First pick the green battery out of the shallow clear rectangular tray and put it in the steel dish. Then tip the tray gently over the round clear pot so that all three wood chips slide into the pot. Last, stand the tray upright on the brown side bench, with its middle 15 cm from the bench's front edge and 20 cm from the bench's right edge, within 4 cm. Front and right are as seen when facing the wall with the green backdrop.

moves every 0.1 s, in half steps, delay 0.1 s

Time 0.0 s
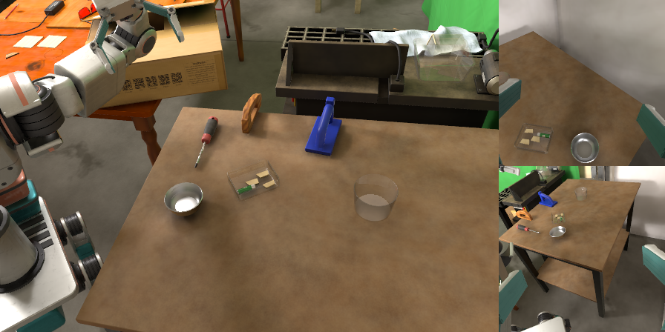C546 R314607348585546526532495405144e227645293 L439611445543551425410515459144e406650538

hold
L501504498500494503500
L505510497502484507496
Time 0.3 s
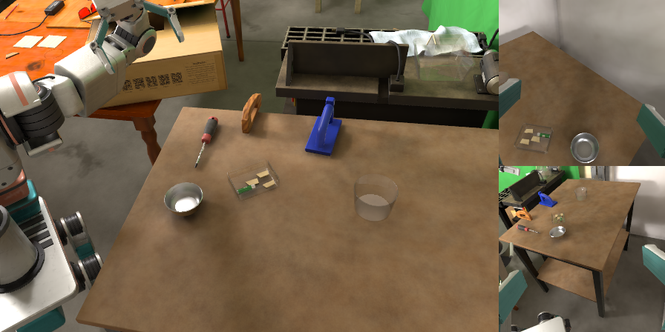C546 R314607348585546526532495405144e227645293 L439611445543551425410515459144e406650538

L509518492504472511500
L511524489506462515500
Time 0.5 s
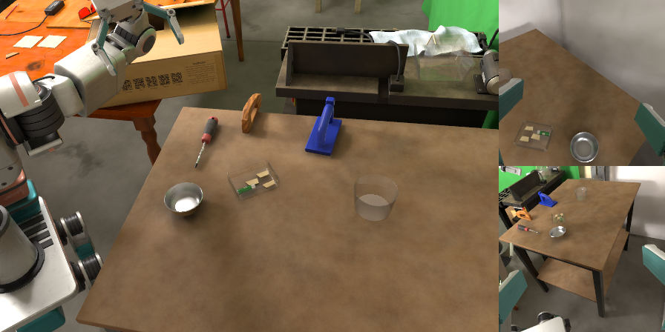C546 R314607348585546526532495405144e227645293 L439612445545552427412513455140e406649538

L514528488508456516500
L517530488508452516495
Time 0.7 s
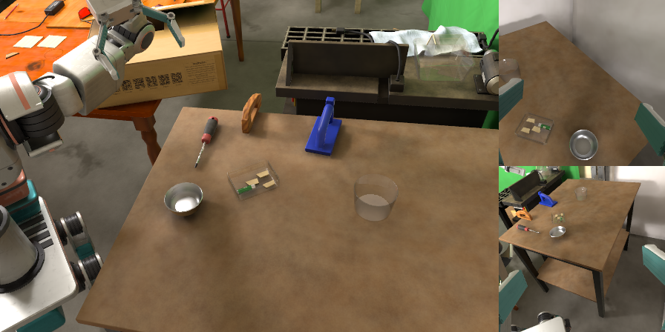C546 R314607348585546526532495405144e227645293 L441615443552556435418510443140e405644538

L518532486506452515500
L520536485504450514500e504440485
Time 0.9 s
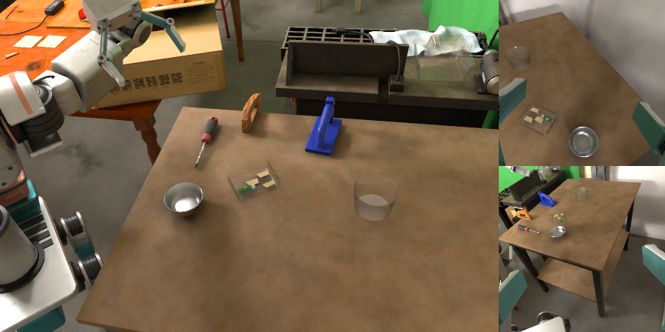C546 R314607348585546526532495405144e227645293 L442617443556559442424508435135e405642538

L522540485504450514500e508438481
L522542485504450514495
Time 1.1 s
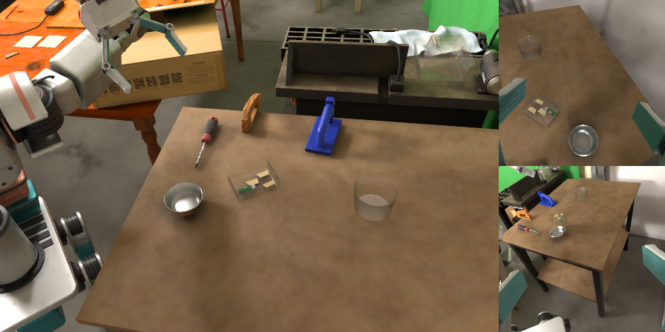C546 R314607348585546526532495405144e227645293 L444620441562563453436506423135e405634536

L525546484504450511500
L526548483504450511497
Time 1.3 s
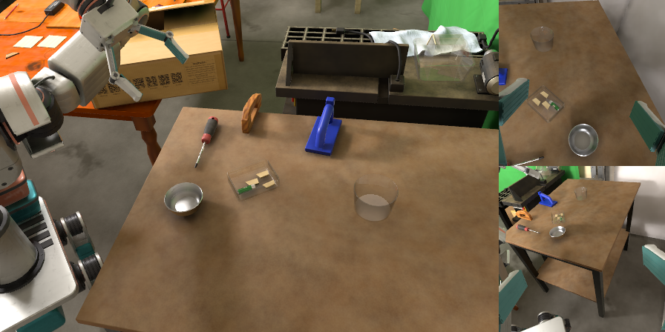C546 R314607348585546526532495405144e227645293 L445623440565565461445505417130e405631535

L529554482504450511500
L532558485505450509497
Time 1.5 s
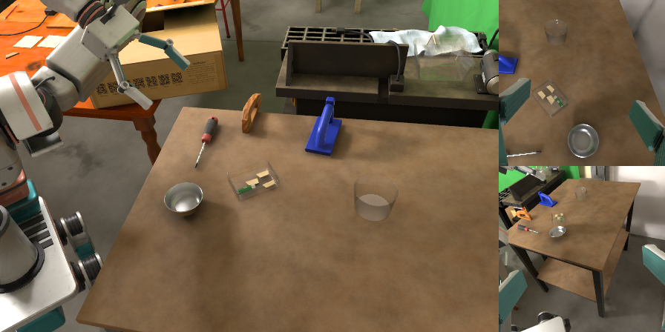C546 R314607348585546526532495405144e227645293 L448628439568568473460504409127e406622531

L534564486504450508500
L534570486505450507497
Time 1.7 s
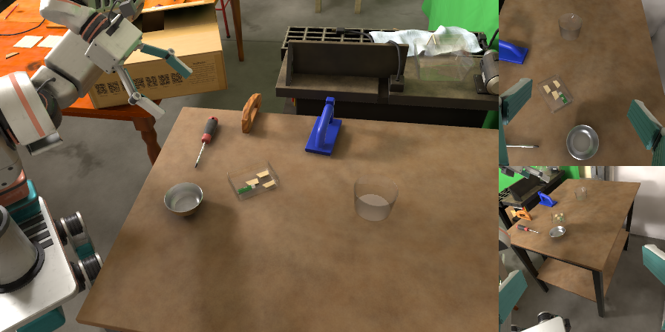C546 R314607348585546526532495405144e227645293 L451633438569571484473505404124e408616527

L537578486503450505500
L538586487503450505496e543456429
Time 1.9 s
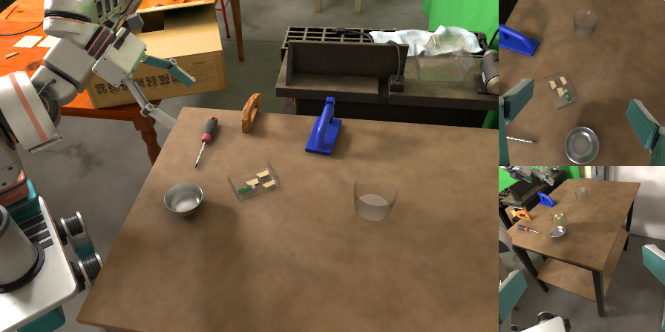C546 R314607348585546526532495405144e227645293 L453637437569572492483506402120e409613525

L541596489500450503500
L543608493499450502496
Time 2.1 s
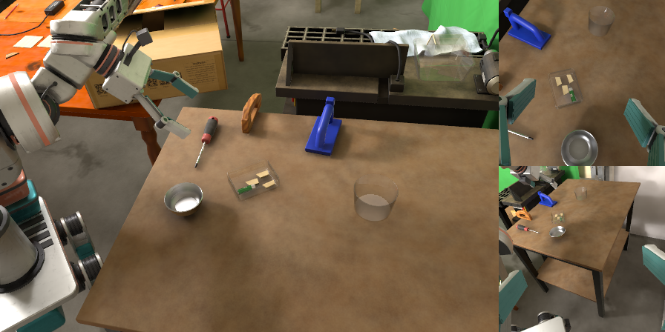C546 R314607348585546526532495405144e227645293 L456644436569573503497506400116e412609519

L544618496496450499500
L544626499493452499497
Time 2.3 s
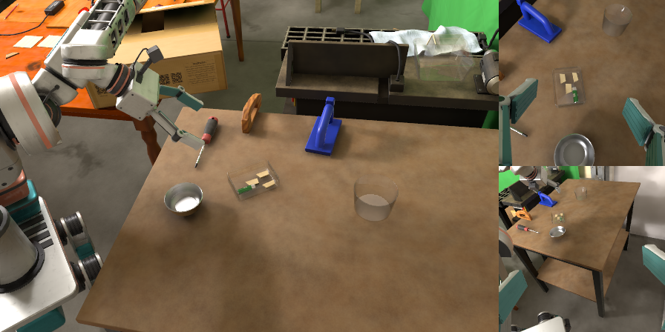C546 R314607348585546526532495405144e227645293 L460653435567573512511506401112e416607513

L540622501490458500500
L534610502490466500500
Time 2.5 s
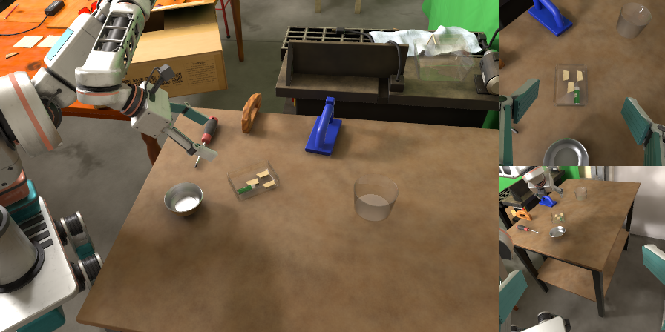C546 R314607348585546526532495405144e227645293 L464665435565573521528504404109e423609505

L524580501492476501500
L514546501494486501500
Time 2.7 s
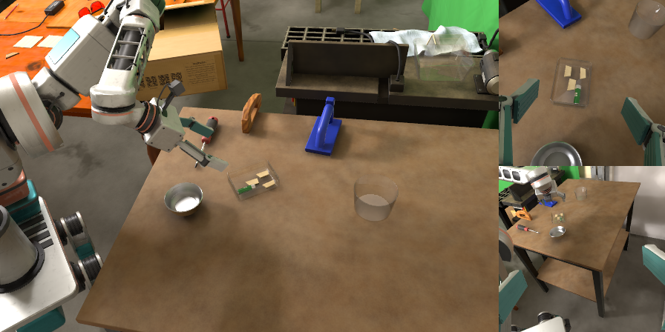C546 R314607348585546526532495405144e227645293 L466673435563574525535501406109e427612502

hold
hold
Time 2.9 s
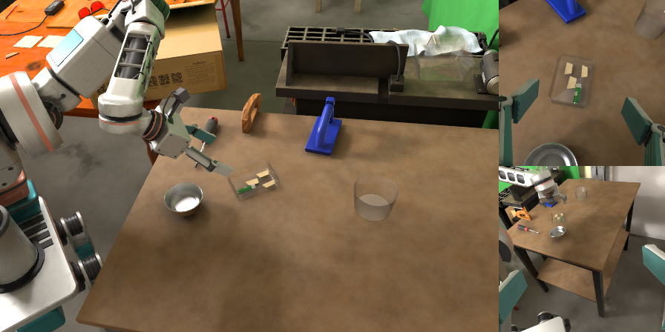C546 R314607348585546526532495405144e227645293 L467675435562574525538500407109e428613502

hold
hold
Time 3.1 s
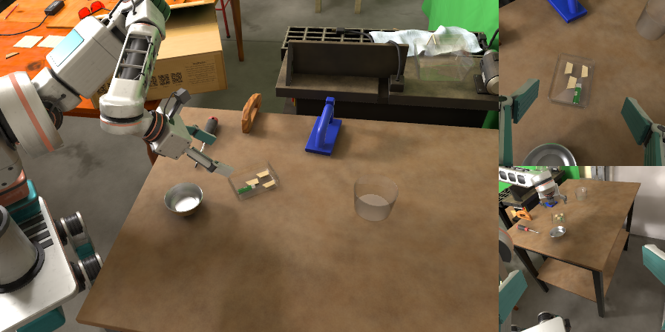C546 R314607348585546526532495405144e227645293 L467675435562574525538500408109e428613502

L500504500500500500460
L509522505500500500460
L518542509500500500460e506512502
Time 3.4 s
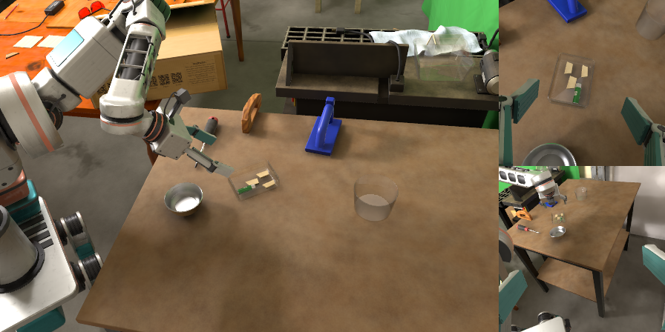C546 R314607348585546526532495405144e227645293 L467675435562574525538500408109e428613502

L529562512500500500460e509522505
L533570516500498500460e509518502
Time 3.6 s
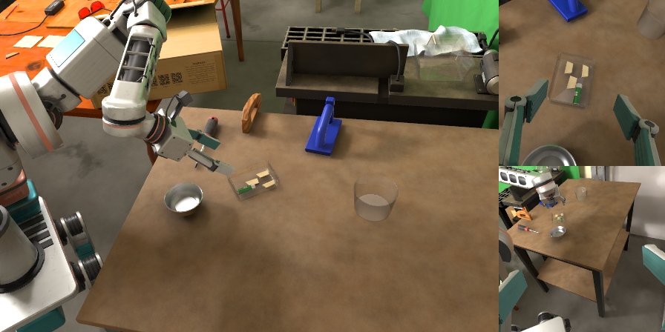C546 R314607348585546526532495405144e227645293 L468678436562574525538500407076e429615502

L533574516500498500460e508516499
L533572516500498500468e510518500
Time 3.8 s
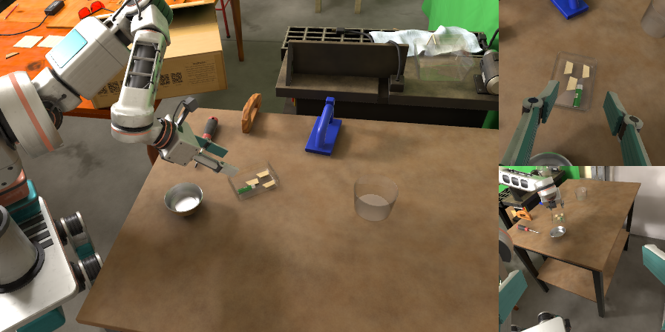C546 R314607348585546526532495405144e227645293 L471684437562574526538500408051e429616502

L530564513e510522500
L524554511e508516499
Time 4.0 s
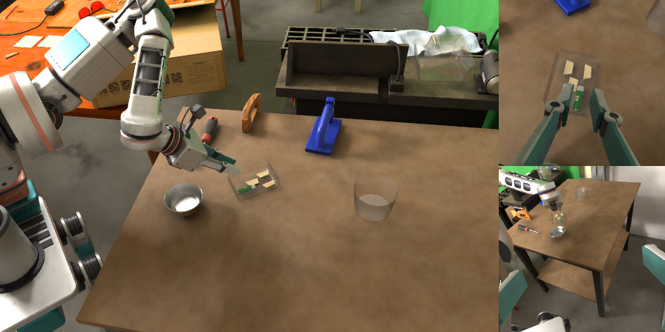C546 R314607348585546526532495405144e227645293 L474691438561574526539500408020e431618502

L515536507e505508497
L508518503
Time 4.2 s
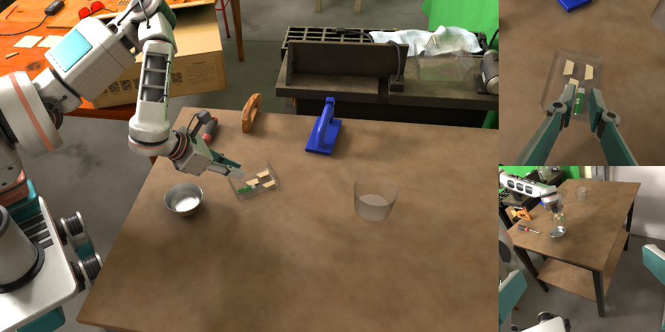C546 R314607348585546526532495405144e227645293 L476695440561574526539500408020e431619502

hold
hold
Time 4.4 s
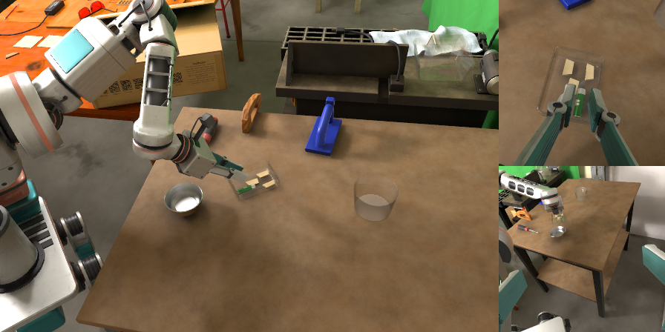C546 R314607348585546526532495405144e227645293 L477696440561574526539500408020e431619502

hold
L508514503
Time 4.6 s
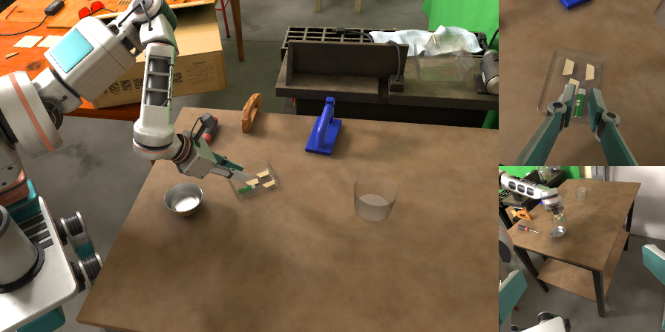C546 R314607348585546526532495405144e227645293 L477697440561574526539500408020e431619502

L513528506
L518542506e508512493
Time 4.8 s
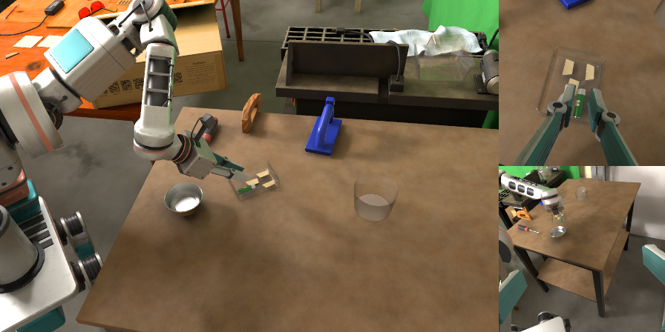C546 R314607348585546526532495405144e227645293 L478698440562574526539500408020e432620502

L515550504e510506487
L510550500e512506481
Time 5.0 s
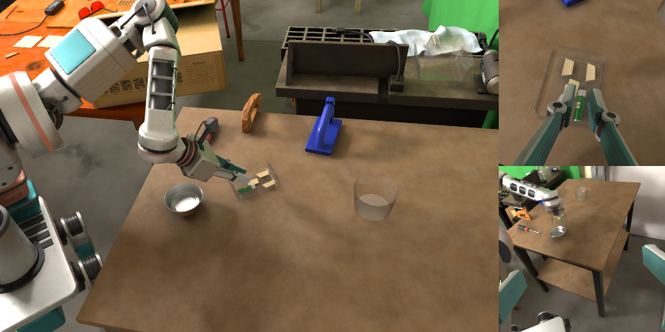C546 R314607348585546526532495405144e227645293 L479701440561574526539500408020e432621502

L507544498e512502479
L504538498e509500482
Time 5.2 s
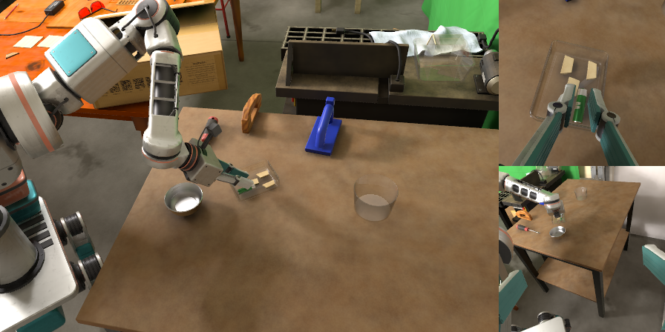C546 R314607348585546526532495405144e227645293 L480705440561574526539500408020e433621500

L502528497e506496482
L501516498e503496490
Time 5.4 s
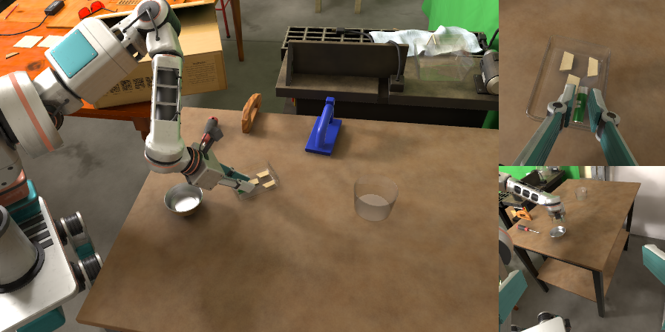C546 R314607348585546526532495405144e227645293 L480709440561574527539500408019e434621498

hold
hold
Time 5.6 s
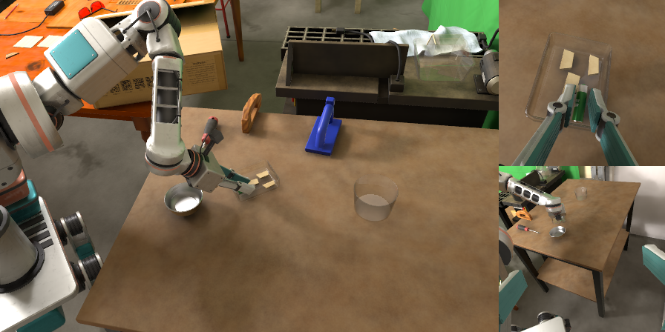C546 R314607348585546526532495405144e227645293 L480709440562574526539500408020e434621497

hold
hold
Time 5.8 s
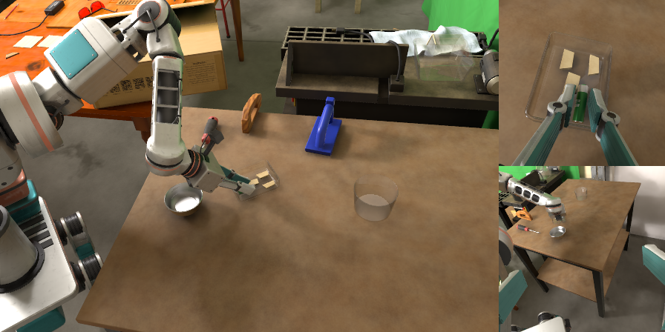C546 R314607348585546526532495405144e227645293 L480709440561574526539500408020e434621497

L500500500500500500480
hold
hold
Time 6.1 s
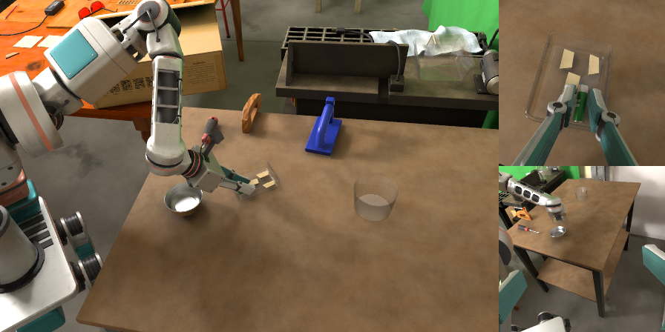C546 R314607348585546526532495405144e227645293 L480709440561574526539500408020e434621497

hold
hold
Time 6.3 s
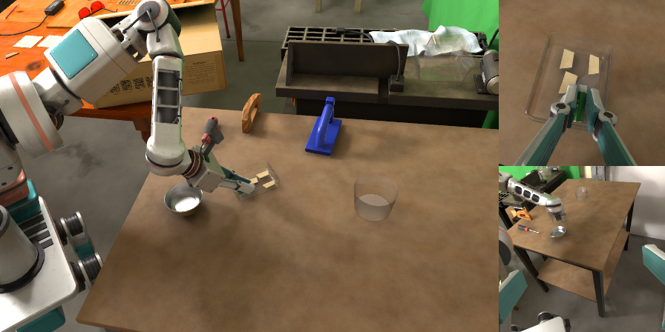C546 R314607348585546526532495405144e227645293 L480709440561574526539500408013e434621497

hold
L500494500
L500482500
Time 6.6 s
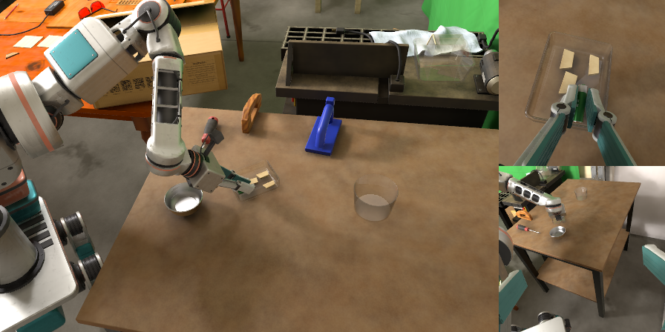C546 R314607348585546526532495405144e227645293 L480709440561574526539500408013e434621497

L499466502
L496448505
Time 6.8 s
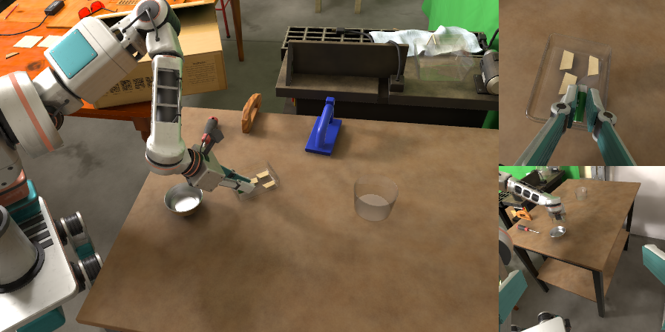C546 R314607348585546526532495405144e227645293 L480708440562574526539500408013e434620497

L496436505
L496430505
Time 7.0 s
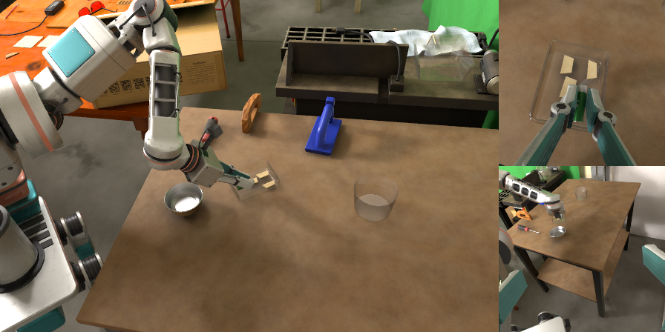C546 R314607348585546526532495405144e227645293 L480702441562574526539500408013e432616499

L499442504
L499462502
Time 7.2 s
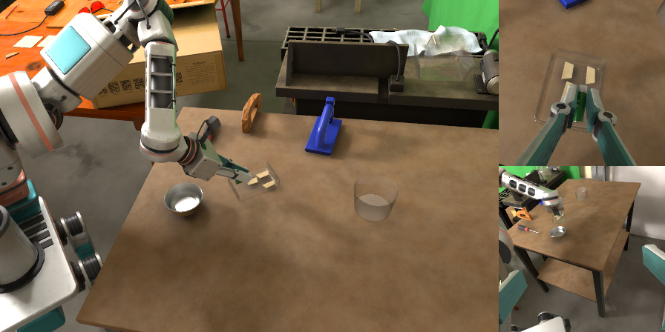C546 R314607348585546526532495405144e227645293 L480698441562574526539500408013e430615499

hold
hold
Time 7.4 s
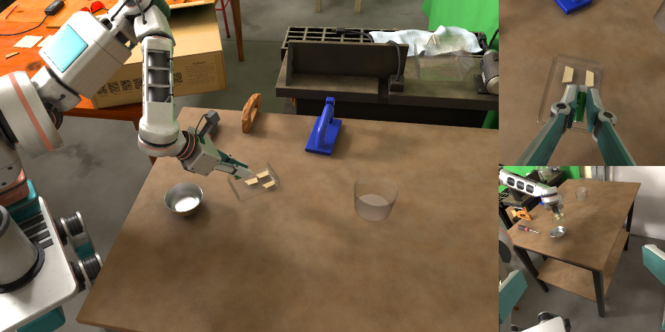C546 R314607348585546526532495405144e227645293 L480695441561574526539500408013e429612500

hold
hold
L473484492501494496500
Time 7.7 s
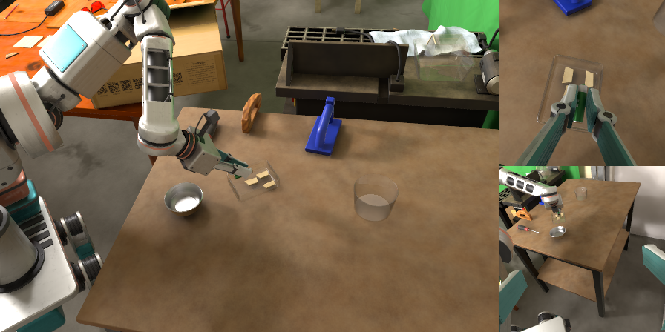C546 R314607348585546526532495405144e227645293 L480695441561574526539500408013e428612500

L446470485502486494500
L412462476505480491500
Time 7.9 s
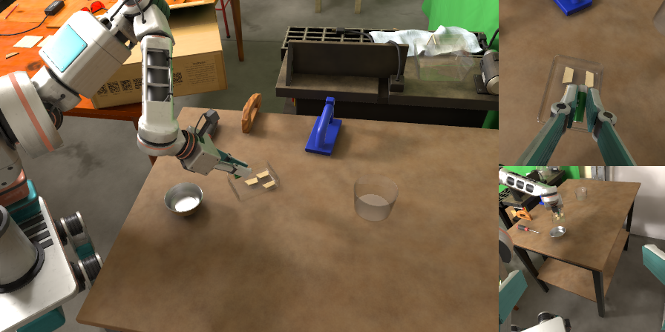C546 R314607348585546526532495405144e227645293 L478694441562574527540500409013e429610498

L391466470506476492500
L379480469507476491500
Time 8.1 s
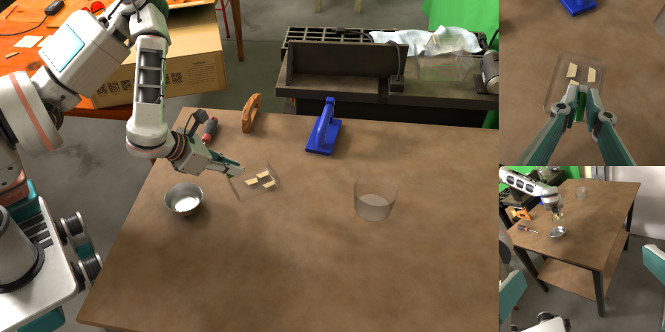C546 R314607348585546526532495405144e227645293 L471690439562572532546500411013e429606492

L375492468507474491500
L379506469506476492500
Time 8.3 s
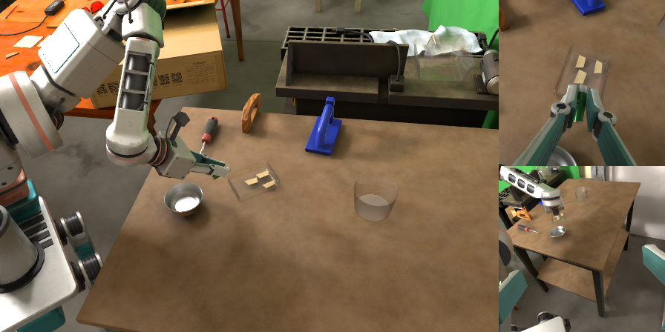C546 R314607348585546526532495405144e227645293 L464689437562570536550500414013e429604487

L390514472505476494500
L406520477504480495500
